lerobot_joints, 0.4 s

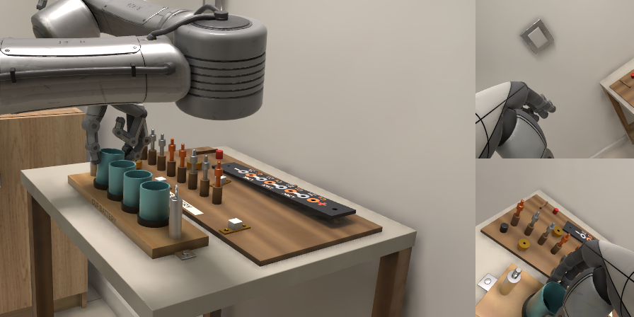R joints 85 43 -62 121 -113 98 -87, 477 -23 69, -11 3 -99, 99 -1 -11, 36, tips 14 23 134, 26 75 135, 7 76 135, -11 47 60. L joints 78 90 -36 125 91 -92 57, 540 342 305, 0 0 -100, -100 0 0, 104, tips 9 10 133, 25 -112 135, 6 -113 135, -11 -113 131. Torso joints 587. Base. Camera 111 -868 343, 58 76 -28, 81 -59 7
{"right_j1.pos": 85.4, "right_j2.pos": 43.0, "right_j3.pos": -62.0, "right_j4.pos": 121.4, "right_j5.pos": -112.8, "right_j6.pos": 98.2, "right_j7.pos": -87.0, "right_grip.pos": 35, "right_thumb_x.pos": 14.1, "right_thumb_y.pos": 23.1, "right_thumb_z.pos": 133.7, "right_index_x.pos": 25.6, "right_index_y.pos": 75.3, "right_index_z.pos": 135.5, "right_middle_x.pos": 6.7, "right_middle_y.pos": 76.1, "right_middle_z.pos": 134.7, "right_ring_x.pos": -10.8, "right_ring_y.pos": 47.1, "right_ring_z.pos": 60.2, "left_j1.pos": 77.5, "left_j2.pos": 90.1, "left_j3.pos": -35.7, "left_j4.pos": 125.4, "left_j5.pos": 91.4, "left_j6.pos": -91.6, "left_j7.pos": 56.7, "left_grip.pos": 100, "left_thumb_x.pos": 8.8, "left_thumb_y.pos": 10.0, "left_thumb_z.pos": 133.1, "left_index_x.pos": 24.9, "left_index_y.pos": -112.4, "left_index_z.pos": 134.9, "left_middle_x.pos": 6.5, "left_middle_y.pos": -112.6, "left_middle_z.pos": 135.3, "left_ring_x.pos": -11.3, "left_ring_y.pos": -113.2, "left_ring_z.pos": 131.3, "t1.pos": 587.3, "forward.pos": 0.0, "left.pos": 0.0, "turn_left.pos": 0.0}

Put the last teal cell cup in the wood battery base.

{"right_j1.pos": 86.3, "right_j2.pos": 42.2, "right_j3.pos": -63.8, "right_j4.pos": 127.0, "right_j5.pos": -119.0, "right_j6.pos": 100.4, "right_j7.pos": -81.5, "right_grip.pos": 34, "right_thumb_x.pos": 14.1, "right_thumb_y.pos": 22.5, "right_thumb_z.pos": 134.2, "right_index_x.pos": 25.6, "right_index_y.pos": 75.5, "right_index_z.pos": 135.5, "right_middle_x.pos": 6.7, "right_middle_y.pos": 76.2, "right_middle_z.pos": 134.7, "right_ring_x.pos": -10.8, "right_ring_y.pos": 47.2, "right_ring_z.pos": 60.2, "left_j1.pos": 77.5, "left_j2.pos": 90.1, "left_j3.pos": -35.7, "left_j4.pos": 125.4, "left_j5.pos": 91.4, "left_j6.pos": -91.6, "left_j7.pos": 56.7, "left_grip.pos": 100, "left_thumb_x.pos": 8.8, "left_thumb_y.pos": 10.0, "left_thumb_z.pos": 133.1, "left_index_x.pos": 24.9, "left_index_y.pos": -112.4, "left_index_z.pos": 134.9, "left_middle_x.pos": 6.5, "left_middle_y.pos": -112.6, "left_middle_z.pos": 135.3, "left_ring_x.pos": -11.3, "left_ring_y.pos": -113.2, "left_ring_z.pos": 131.3, "t1.pos": 587.3, "forward.pos": -0.1, "left.pos": -0.2, "turn_left.pos": 0.0}
